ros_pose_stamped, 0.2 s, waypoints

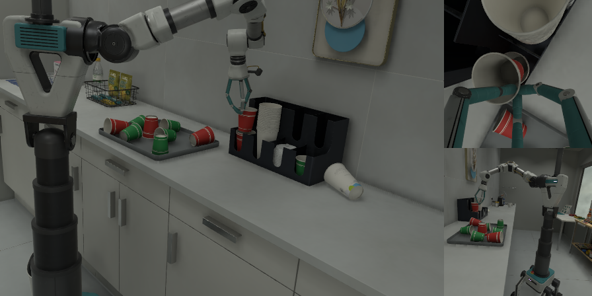R 445 -593 1092, 19 -13 -97, -67 70 -23, 0, tips 0 -8 198, 4 3 198, -6 2 198. Base. Camera -1255 -539 1486, 95 0 -31, 3 -100 8
pose: {position: {x: 0.4448, y: -0.5935, z: 1.0922}, orientation: {x: -0.372, y: 0.921, z: -0.099, w: 0.063}}
gripper: {position: 0.0001}
thumb: {thumb_x: 0.0000, thumb_y: -0.0083, thumb_z: 0.1984}
index: {index_x: 0.0037, index_y: 0.0025, index_z: 0.1980}
middle: {middle_x: -0.0061, middle_y: 0.0023, middle_z: 0.1978}
base: {forward: 0.0000, left: 0.0000, turn_left: 0.000}

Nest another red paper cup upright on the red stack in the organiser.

pose: {position: {x: 0.4449, y: -0.5972, z: 1.0476}, orientation: {x: -0.373, y: 0.923, z: -0.070, w: 0.062}}
gripper: {position: 0.0000}
thumb: {thumb_x: 0.0000, thumb_y: -0.0058, thumb_z: 0.1976}
index: {index_x: -0.0011, index_y: -0.0004, index_z: 0.1961}
middle: {middle_x: -0.0026, middle_y: 0.0015, middle_z: 0.1966}
base: {forward: 0.0001, left: -0.0006, turn_left: 0.000}
